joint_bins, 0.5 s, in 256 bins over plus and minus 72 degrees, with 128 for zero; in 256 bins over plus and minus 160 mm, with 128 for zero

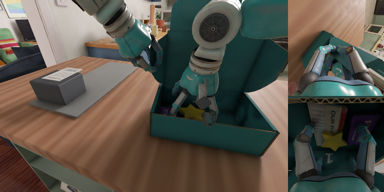R joints 79 17 -82 78 69 -74 29, 487 11 885, 21 4 -98, 62 77 16, 126, tips 0 -71 123, 67 0 124, 0 69 124, -69 0 123. L joints 112 50 -127 119 29 -28 -32, 500 127 987, 55 -36 -75, 83 31 46, 1, tips 0 7 122, 7 0 122, 0 -8 123, -7 0 122. Torso joints 488. Base. Head 20 31. Camera 161 31 1104, 80 29 -52, 34 -94 0

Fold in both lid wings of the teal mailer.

126 125 132 119 144 119 116 255 128 129 128 128 128 127 128 128 127 128 128 128 128 128 128 128 128 128 128 0 128 128 128 128 128 128 128 128 129 128 128 128 128 128 128 128 128 128
